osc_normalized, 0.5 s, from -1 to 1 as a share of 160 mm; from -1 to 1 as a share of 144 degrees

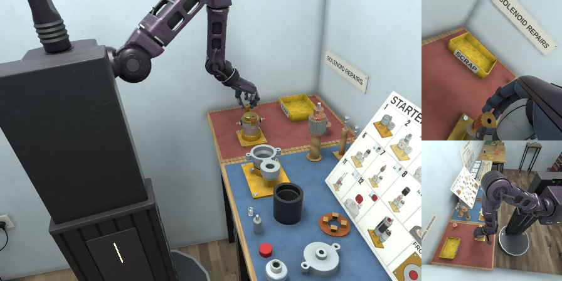R 158 -513 114, 0 0 -100, -16 -99 0, 17, tips 13 24 105, 20 53 105, 4 54 105, -8 35 48, -18 34 43. Base. Camera -776 -179 645, 81 -16 -56, -27 -96 -11

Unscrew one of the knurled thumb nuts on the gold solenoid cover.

[-0.003, -0.004, -0.003, -0.001, -0.002, -0.417, 0.36, -0.001, -0.087, 0.015, 0.007, 0.048, 0.006, 0.000, 0.048, 0.008, 0.000, -0.011, 0.000, 0.000, 0.000, 0.000, 0.000, 0.000, 0.000]
